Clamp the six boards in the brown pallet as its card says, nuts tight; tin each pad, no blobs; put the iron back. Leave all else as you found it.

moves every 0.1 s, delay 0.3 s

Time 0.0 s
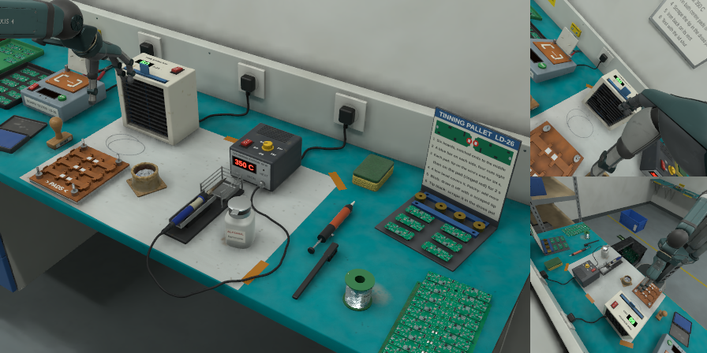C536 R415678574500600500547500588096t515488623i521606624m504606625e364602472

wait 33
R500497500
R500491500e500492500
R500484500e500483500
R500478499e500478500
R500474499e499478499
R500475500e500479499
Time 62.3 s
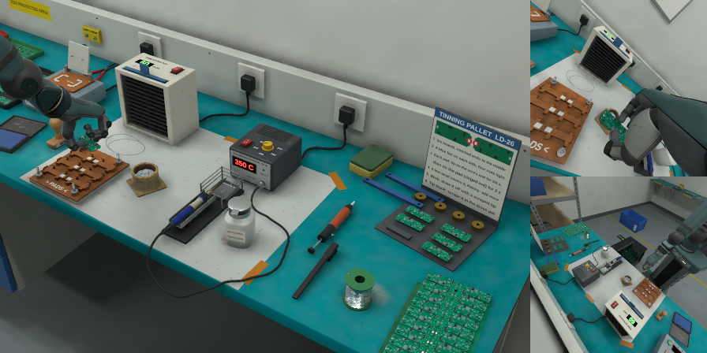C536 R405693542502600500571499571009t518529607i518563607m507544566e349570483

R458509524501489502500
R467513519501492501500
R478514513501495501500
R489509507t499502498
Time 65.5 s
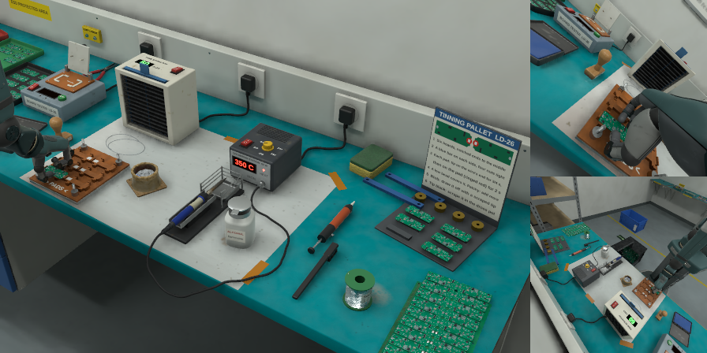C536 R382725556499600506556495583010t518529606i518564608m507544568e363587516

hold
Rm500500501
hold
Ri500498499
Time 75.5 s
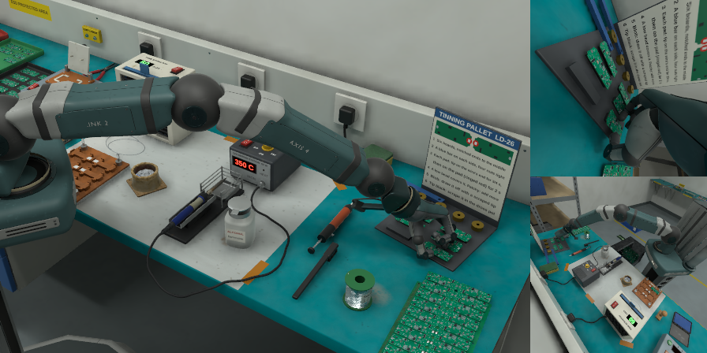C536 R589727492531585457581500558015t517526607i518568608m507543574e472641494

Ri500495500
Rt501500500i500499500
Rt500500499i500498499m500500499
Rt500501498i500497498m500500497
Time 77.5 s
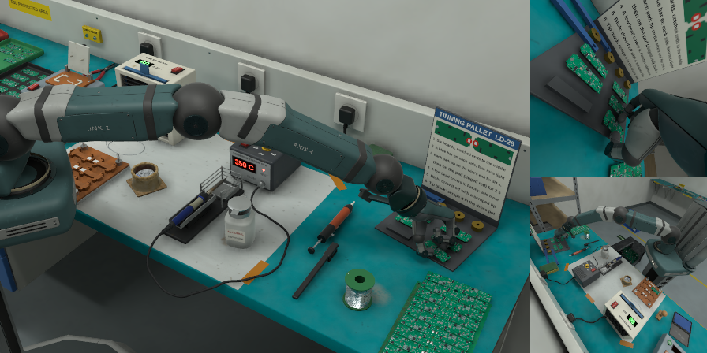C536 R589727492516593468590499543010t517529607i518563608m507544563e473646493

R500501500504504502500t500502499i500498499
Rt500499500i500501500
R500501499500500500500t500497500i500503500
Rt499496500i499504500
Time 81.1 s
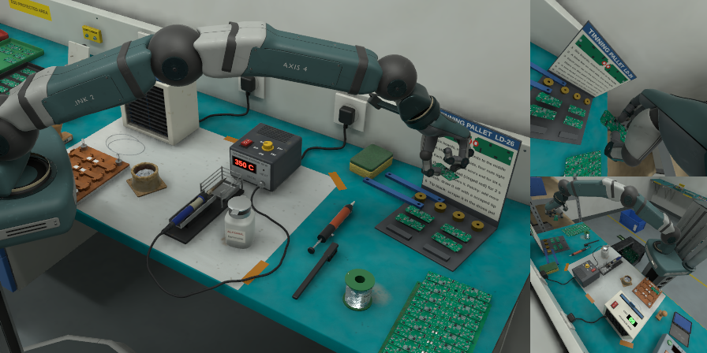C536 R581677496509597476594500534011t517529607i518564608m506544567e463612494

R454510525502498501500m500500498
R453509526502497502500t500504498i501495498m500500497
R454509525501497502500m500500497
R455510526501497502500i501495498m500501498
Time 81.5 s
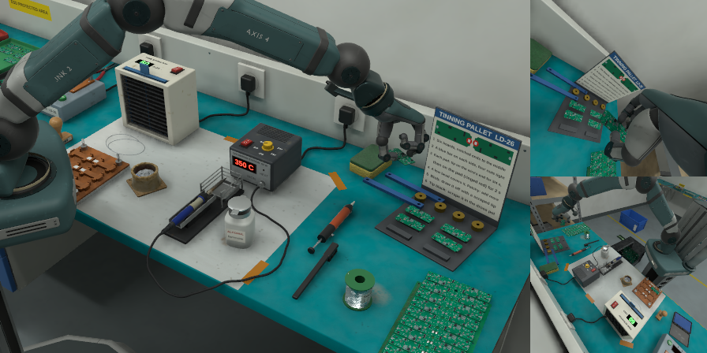C536 R561679507510597478593499537010t518529607i518564608m506544567e449594498

R454510526502497501500m500501498
R454509526502496501500
R454508526501495502500
R455508526501495502500
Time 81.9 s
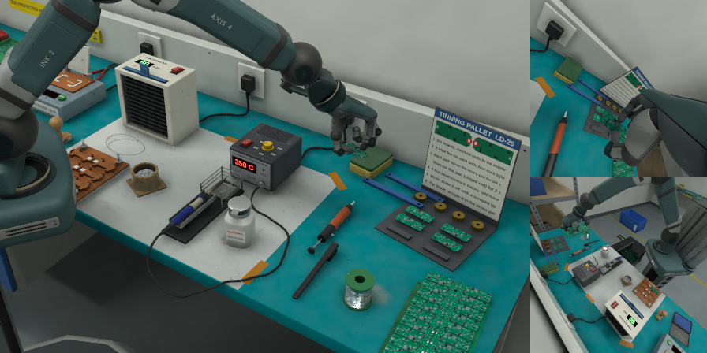C536 R541683518510598481591499542011t518529607i518564608m506545564e438584501

R455509526502495502500
R455509526502495502500
R455509527501494501500
R455509527501493501500
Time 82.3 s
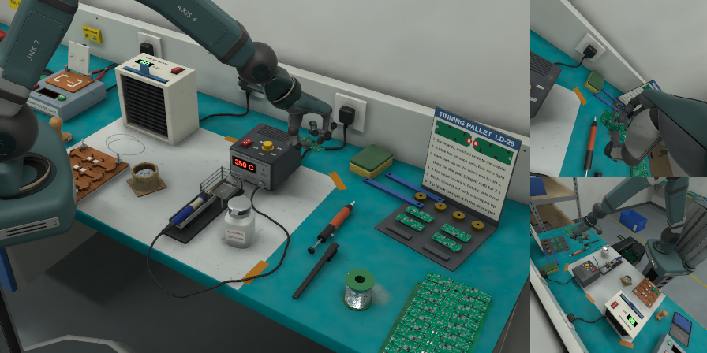C536 R521686529510598483588499548011t518529607i518564608m506545563e427578503

R454508527502493502500
R454508527502493502500
R454509527501492502500
R454509527501492502500
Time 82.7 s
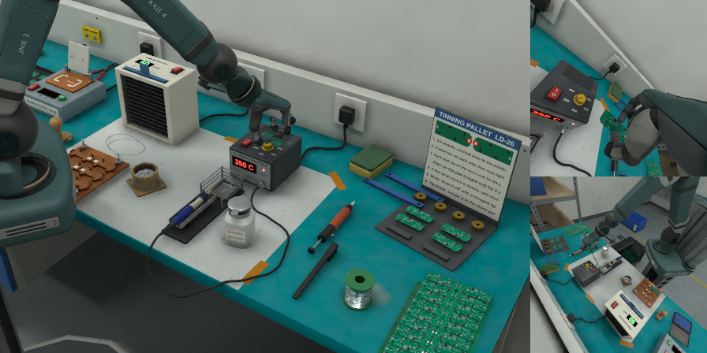C536 R501690539510599486583499556011t518529607i518564608m506545563e418574505

R454508527502491501500
R454508527501490501500
R454509527501490502500
R455509527501490502500
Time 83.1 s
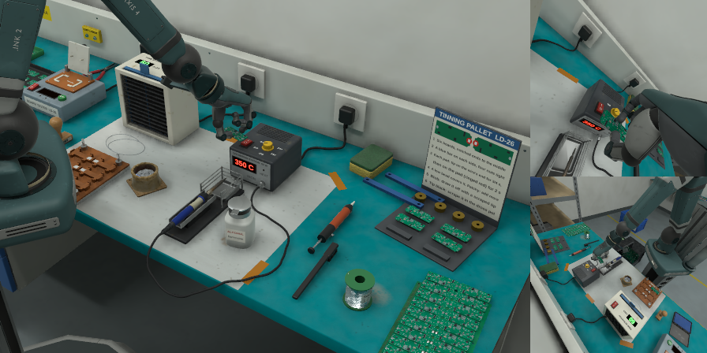C536 R482694550510599489575499566011t518529607i518564608m506545563e411572506

R458508526501490502500
R465506521501491501500
R474504516501494501500
R486502510501497501500
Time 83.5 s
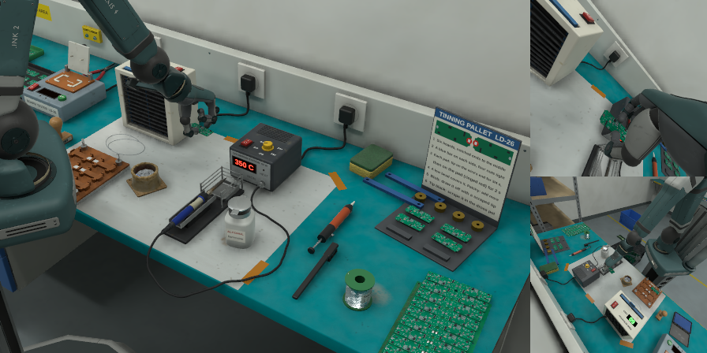C536 R463698560510599492564500577011t518529607i518564608m506545563e406571509

hold
Rt500502499i500497498m500500501
Rt500501499m500499502
Rm500499503
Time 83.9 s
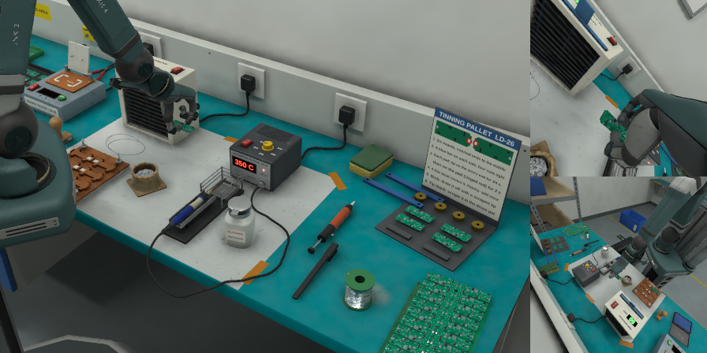C536 R456699564509599494559500581011t517529607i518564608m506545563e405571510

Rm500499503
B498500500
B491500501
B480500503
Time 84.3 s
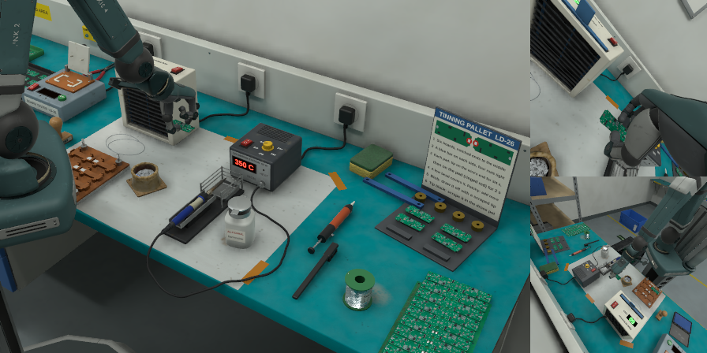C536 R456699565509599494559500581011t518529607i518564608m506544566e405571510

B467500506
B456499509
B447499510
B441499508
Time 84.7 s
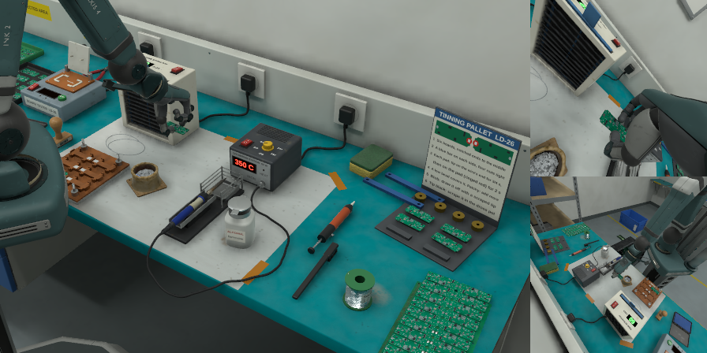C536 R449699562509599493559500581010t518529607i518564608m506544567e397571507

B438499507
B438499508
B440499507
B445499506
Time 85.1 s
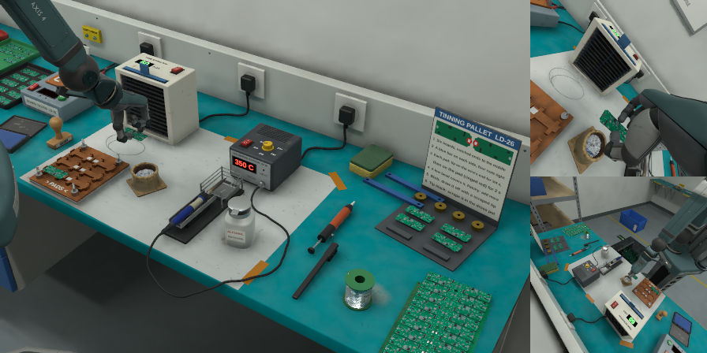C536 R424699554509599494558500582010t518529607i518564608m506544567e374571498

B453499504
B463499503
B476499501
B489499499
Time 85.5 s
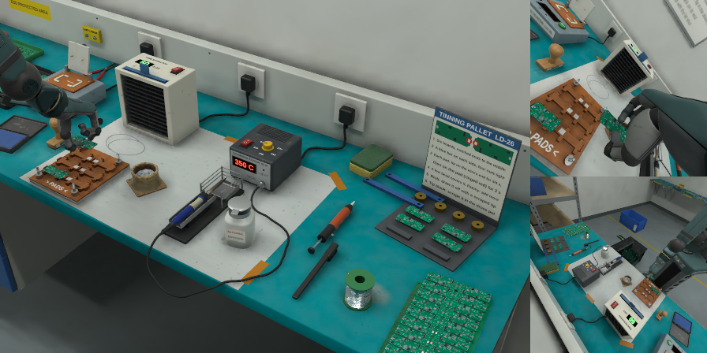C536 R400699546510599494556500583010t518529607i518564608m506544567e351571489

hold
hold
hold
hold
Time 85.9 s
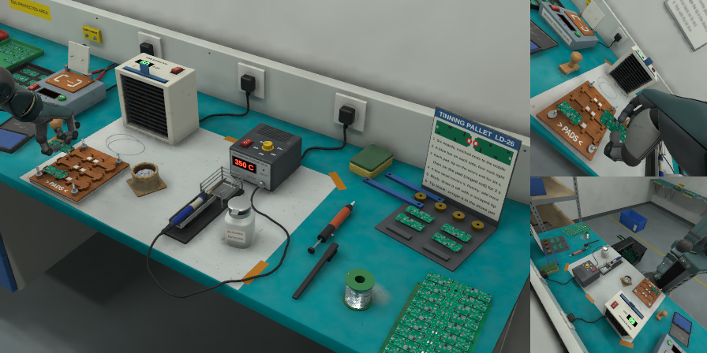C536 R393699544510599494556500583010t518529607i518564608m506544567e345571487

hold
B500500500
R501504500
R502514502
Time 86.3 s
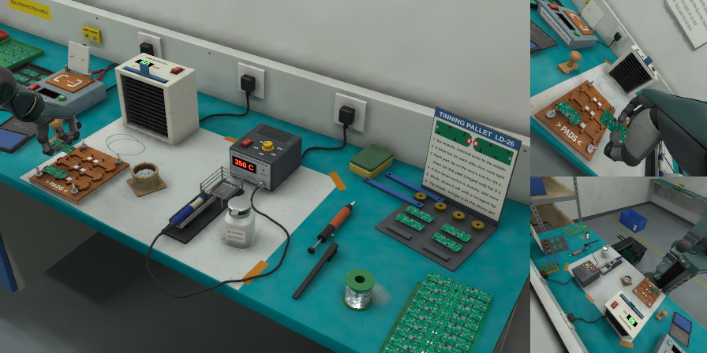C536 R394699543509599494556500583010t518529607i518564608m506544567e345571487

R505526504
R507537506
R507539506
R506532505t499502499m500500501
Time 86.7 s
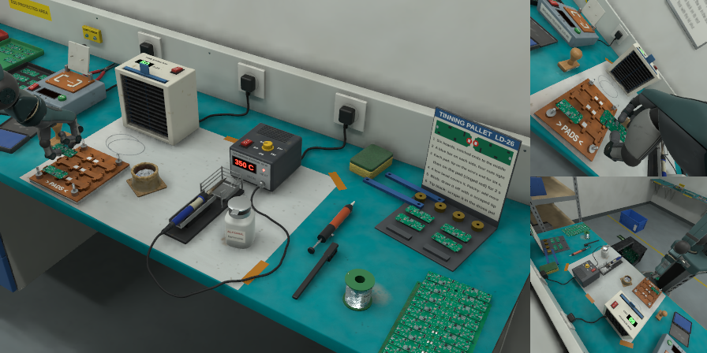C536 R395705544509599494556500583010t518529607i518564608m506544567e350574492

R503521503i501496499
R501509501t499501499i500497499
R500502500
hold
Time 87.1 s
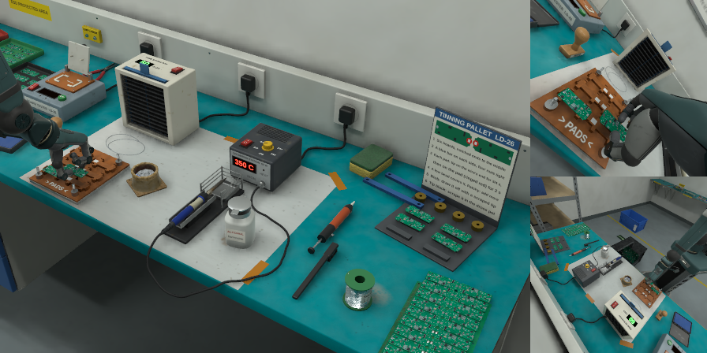C536 R397719547509599494556500583010t517529607i518564608m506544567e361582504

hold
R500500500
R500504499501503502500
R499509499502505503500
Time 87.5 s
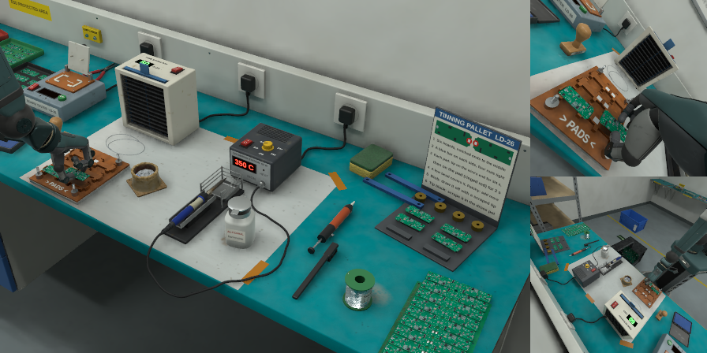C536 R397719547510599494556500583010t517529607i518564608m506544567e362582505

R499510499502505503500
R499510499501503502500
R500508500
R500507500t500501499m500500501
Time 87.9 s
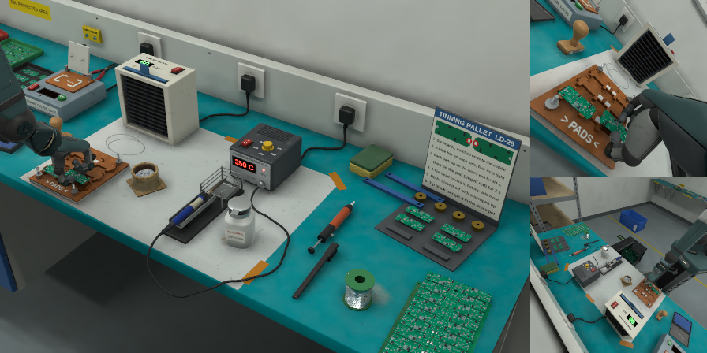C536 R397722546506600495560500580010t517529607i518564608m506544567e364585507

R500504500i500498499
Ri500498500
Rm500500501
hold
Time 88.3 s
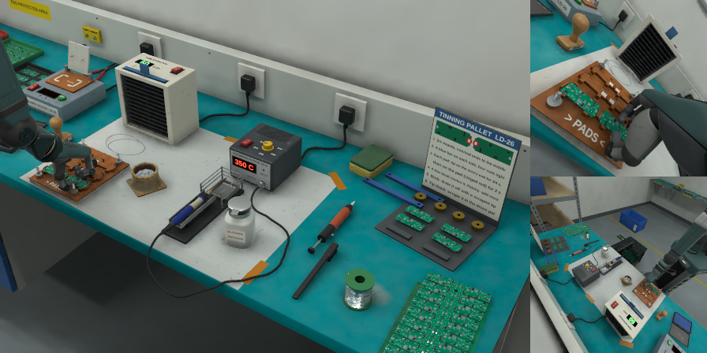C536 R397725546505600496561500579010t517529606i518564607m506544568e365586508

hold
Rm500500501
hold
hold
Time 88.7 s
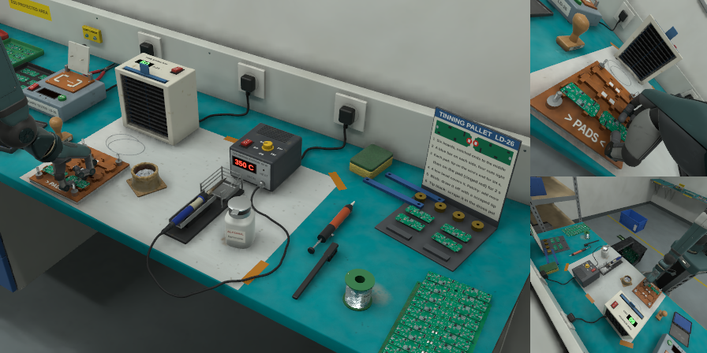C536 R397725546505600496561500579010t517529606i518564608m506544569e365586508

Ri500499500
Ri500499500
Rt500498500i500502500
Rt500497501i500503500m500500499
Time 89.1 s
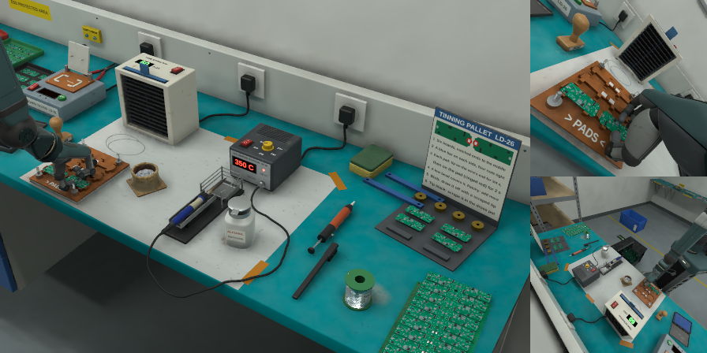C536 R397725546505600496561500579010t517529606i518564608m506544570e365586508

hold
Rt500498500
R499496498t500500499m500500502
R498488497m500500504
